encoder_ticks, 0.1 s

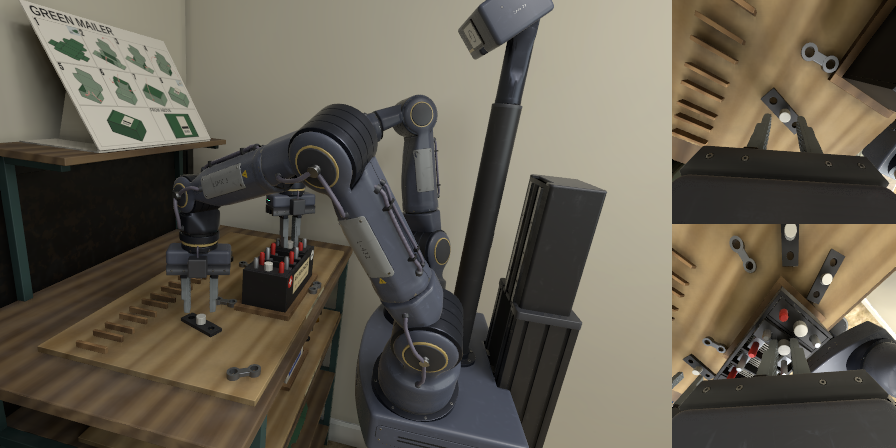R joints -50 20 -27 99 -6 72 73, 391 -78 125, -4 4 -100, -72 -69 0, 17. L joints -3 29 12 91 -28 68 -40, 488 169 59, 0 0 -100, -91 -41 0, 36. Torso joints 419. Base. Camera 131 786 449, 16 -94 -29, -98 -20 10
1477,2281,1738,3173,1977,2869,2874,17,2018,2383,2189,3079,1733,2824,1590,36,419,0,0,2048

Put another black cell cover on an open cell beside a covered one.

1479,2285,1739,3180,1977,2858,2873,9,2018,2383,2189,3079,1733,2824,1590,36,419,0,0,2048
